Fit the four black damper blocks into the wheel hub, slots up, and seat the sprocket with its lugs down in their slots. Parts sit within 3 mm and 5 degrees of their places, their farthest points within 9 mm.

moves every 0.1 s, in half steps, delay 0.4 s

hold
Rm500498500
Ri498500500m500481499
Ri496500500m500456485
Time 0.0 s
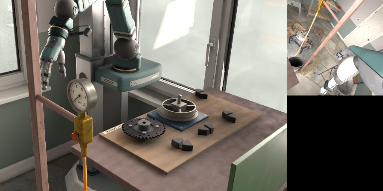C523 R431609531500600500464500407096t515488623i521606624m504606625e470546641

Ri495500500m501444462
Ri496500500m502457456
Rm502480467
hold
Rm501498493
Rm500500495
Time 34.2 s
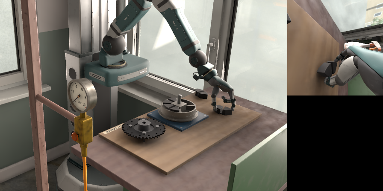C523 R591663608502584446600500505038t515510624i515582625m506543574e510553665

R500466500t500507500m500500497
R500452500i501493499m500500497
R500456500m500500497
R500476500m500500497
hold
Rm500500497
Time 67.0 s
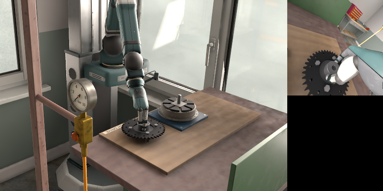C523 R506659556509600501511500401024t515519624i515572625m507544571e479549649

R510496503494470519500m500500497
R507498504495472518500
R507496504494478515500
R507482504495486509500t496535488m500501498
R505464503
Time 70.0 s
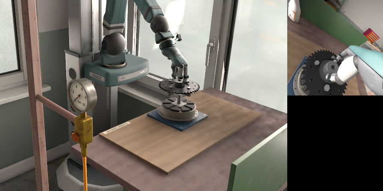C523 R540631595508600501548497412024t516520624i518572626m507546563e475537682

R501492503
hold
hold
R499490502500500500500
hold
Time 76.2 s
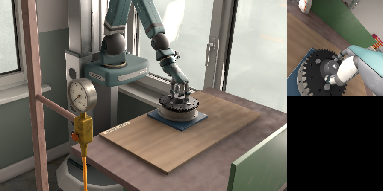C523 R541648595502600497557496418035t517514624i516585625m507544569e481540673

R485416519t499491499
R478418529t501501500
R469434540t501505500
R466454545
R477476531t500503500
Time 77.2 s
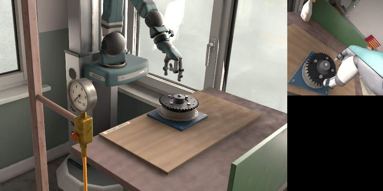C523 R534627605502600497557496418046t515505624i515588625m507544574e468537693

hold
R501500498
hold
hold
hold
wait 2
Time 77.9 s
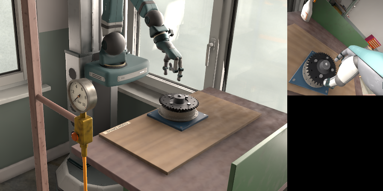C523 R534627605502600497557496418045t515505624i515588625m507544574e468537693

hold
hold
hold
hold
hold
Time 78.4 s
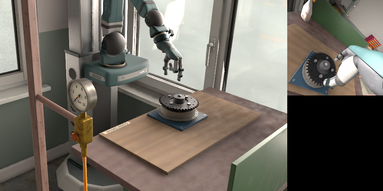C523 R534627605502600497557496418045t515505624i515588625m507544574e468537693

hold
hold
hold
hold
hold
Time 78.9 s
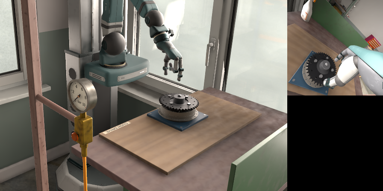C523 R534627605502600497557496418045t515505624i515588625m507544574e468537693

done
